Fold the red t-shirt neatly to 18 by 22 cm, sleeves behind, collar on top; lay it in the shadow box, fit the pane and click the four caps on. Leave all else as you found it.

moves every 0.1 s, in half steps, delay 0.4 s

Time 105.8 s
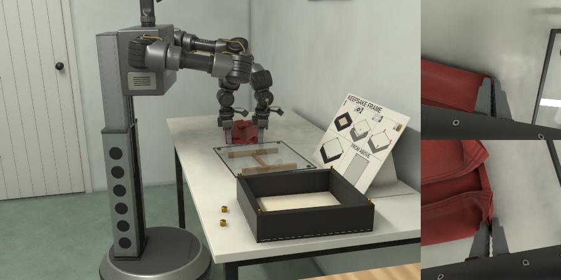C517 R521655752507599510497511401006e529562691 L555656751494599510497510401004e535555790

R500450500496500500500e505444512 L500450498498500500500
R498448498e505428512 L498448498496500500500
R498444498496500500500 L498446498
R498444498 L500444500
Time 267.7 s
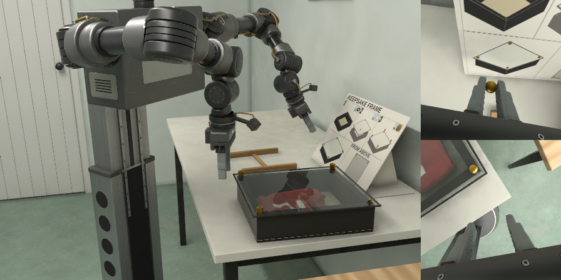C517 R509609531500600500480500402049e483516482 L599624676549587501502500400017e558525727

L493498389500520500500
L495496388500520500500
L497498392500518500500e553528402
L497498392500518500500e554506396
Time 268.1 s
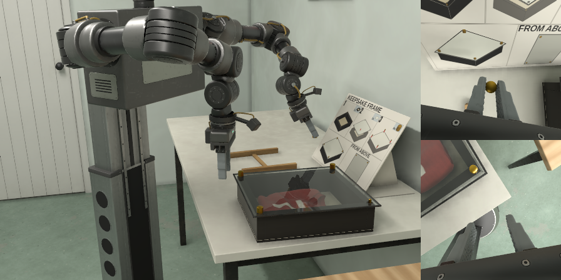C517 R509609531500600500480500402049e483516482 L597623652548588494488500401017e570540713

L498498394502518499500e554488392
L501498394502520499500e546480394
L502498396500520500500e532488406
L505498399500518500500e524500416
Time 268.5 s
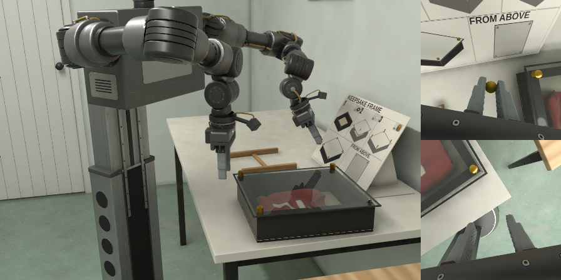C517 R509609531500600500480500402049e483516482 L596623634547588488476500403017e578546699

L505500399498516501500e517506420
L507500402500516500500
L506502405500514500500
L506502405500514500500
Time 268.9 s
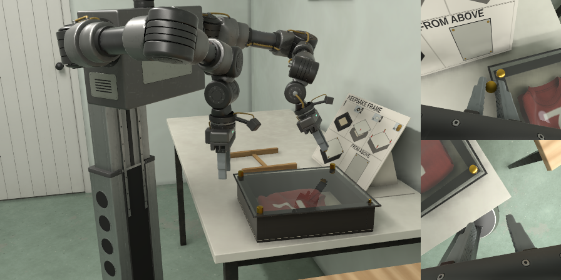C517 R509609531500600500480500402049e483516482 L597623611545588483463501407017e588544675

L506504408500514500500
L507504409497514499500
L507504414497512499500
L506504416498512501500
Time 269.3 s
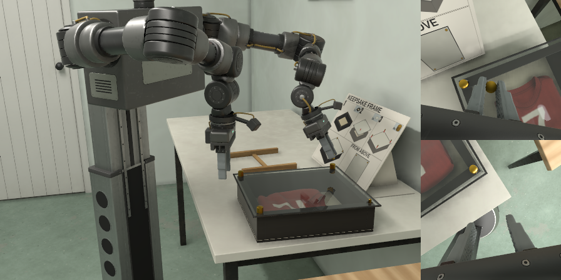C517 R509609531500600500480500402049e483516482 L598623592543588478454501411017e590545660

L506504421500512500500
L507504423500512500500
L507506430499512498500
L507506434499510498500
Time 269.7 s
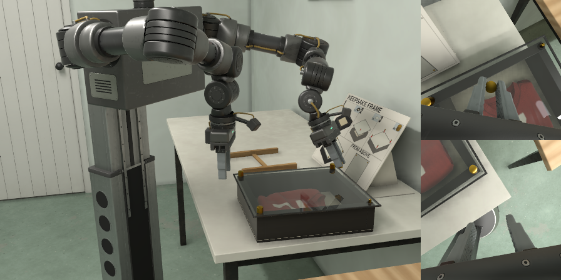C517 R509609531500600500480500402049e483516482 L599624577541588475447500415017e590547651

L508510441499508498500
L513512445500506500500
L518516451
L522516453500504500500
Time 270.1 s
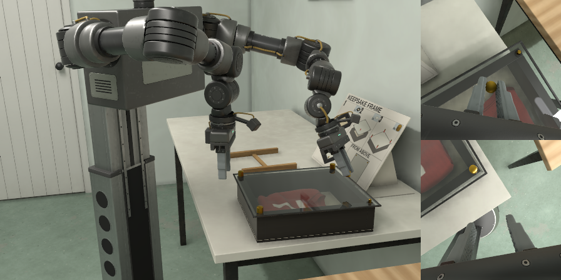C517 R509609531500600500480500402049e483516482 L601625562538588472440500420017e588548640

L521516461500504500500
L520514466499504498500
L512510480
hold
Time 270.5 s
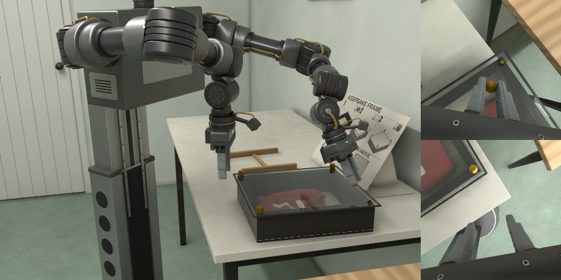C517 R509609531500600500480500402049e483516482 L604628550537588470437500422017e586549629

L501498497
hold
L500498500
hold
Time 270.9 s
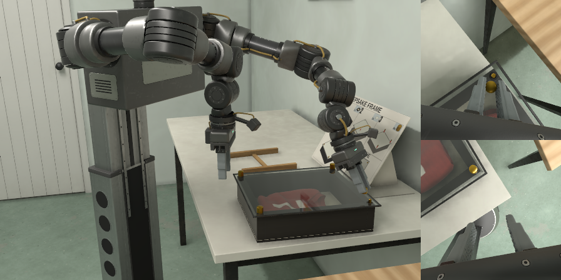C517 R509609531500600500480500402049e483516482 L607630544537588469435501424017e584550625

L500500500
L506502494
L510502490499500503500
L516504487
L516504487
L510508490
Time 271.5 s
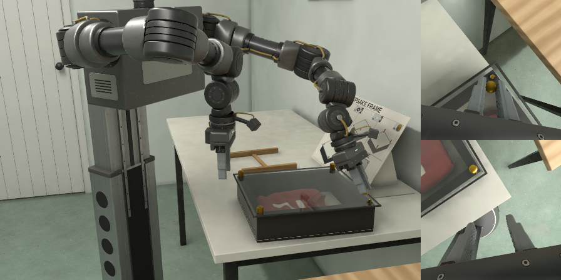C517 R509609531500600500480500402049e483516482 L607630544537588469435501424017e584550625

L505508493
hold
L500502500
hold
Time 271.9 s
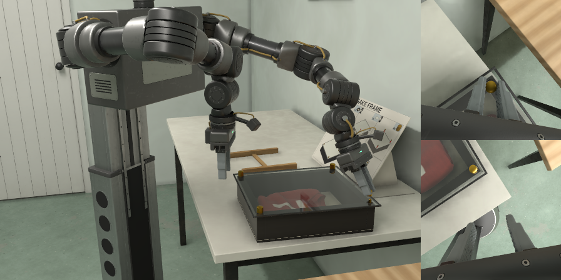C517 R509609531500600500480500402049e483516482 L610631541536588469435500424017e583551622

hold
hold
L500500500499500498490
L499502498
L499506498
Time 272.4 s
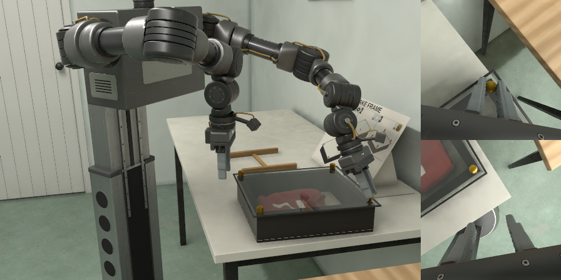C517 R509609531500600500480500402049e483516482 L610633541536588469435500424017e583551622

L499506498
L500508500
L500508500
L500510500
L501512502
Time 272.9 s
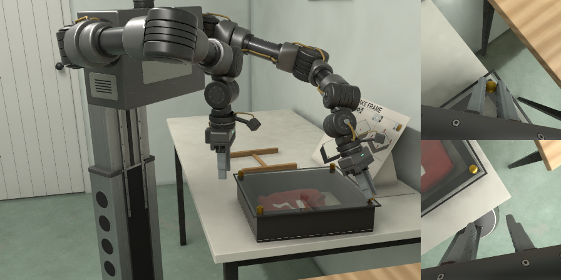C517 R509609531500600500480500402049e483516482 L610633541537587468435500424017e582552621

L503510501
L503508501
hold
hold
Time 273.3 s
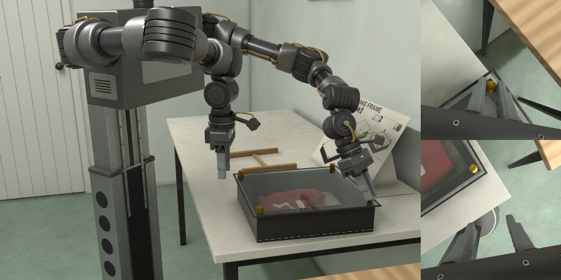C517 R508609531500600500480500402049e483516482 L610634541537587468435500424017e582552621

hold
L503506501
L503510501
L503516501
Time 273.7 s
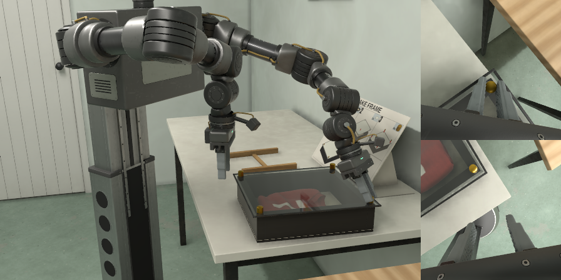C517 R508609531500600500480500402049e483516482 L610635541537587468435500424017e582553621

L503518501502500499500
L503520501
L503520501
hold
L503522501
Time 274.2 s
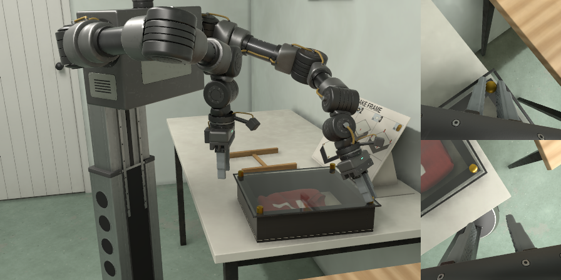C517 R508609532500600500480500402049e483516482 L610636541537587468435500424017e582554621

L503524501
hold
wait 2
L503516501
L503510501
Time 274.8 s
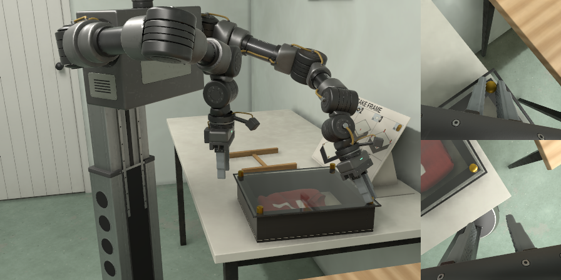C517 R508609532500600500480500402049e483516482 L610636541538587468435500424017e582554621

L503504501
L503500501
L503498501
hold
hold
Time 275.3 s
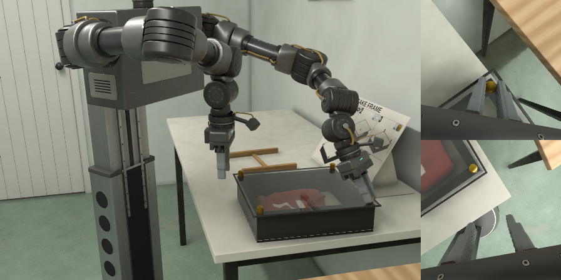C517 R508609531500600500480500402049e483516482 L610636541538587468435500424017e582554621

L503496501
L503494501
hold
hold
L498498501
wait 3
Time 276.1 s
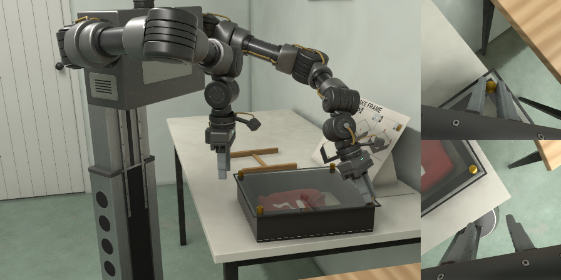C517 R509609531500600500479500402049e483516482 L610636541537588469435500424017e582553621

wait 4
L498498501500500500515
hold
hold
hold
L500500500
hold
hold
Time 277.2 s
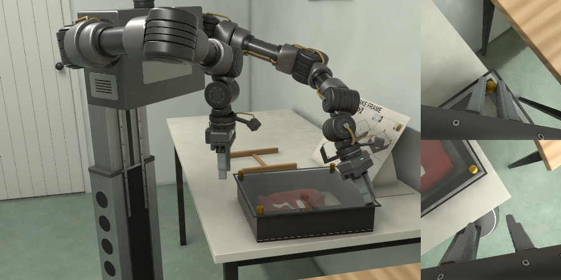C517 R509609531500600500480500402049e483516482 L610636541537587469435500424031e582553621

L500500500
hold
hold
L500480500
L499460503500500500503
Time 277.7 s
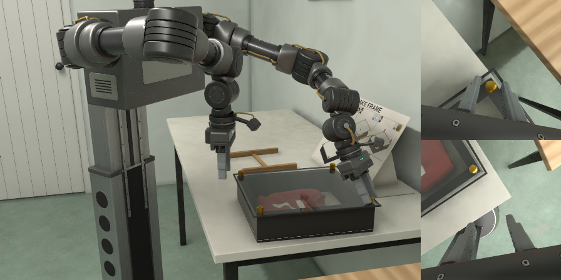C517 R509609531500600500480500402049e483516482 L610636541537587469435500424032e582553621

L497448504
L493452508500500500504
L488456516501498502500
L484460525503494505500
L479462537503492505500
L473464550506492506504
